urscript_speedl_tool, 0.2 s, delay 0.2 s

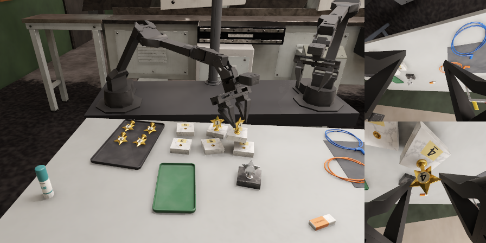R 182 417 743, 31 86 -41, 78 2 62, 48. L 459 363 907, -22 93 -30, 82 1 -58, 66. Camera 526, 0 49 87, 100 0 0

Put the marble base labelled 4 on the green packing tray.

speedl(in_tool([-0.027, -0.180, 0.024, -0.10, 0.04, -0.10]), a=5) # right
rq_move(106) # right
speedl(in_tool([0.000, 0.000, 0.000, 0.00, 0.00, 0.00]), a=5) # left
rq_move(0) # left
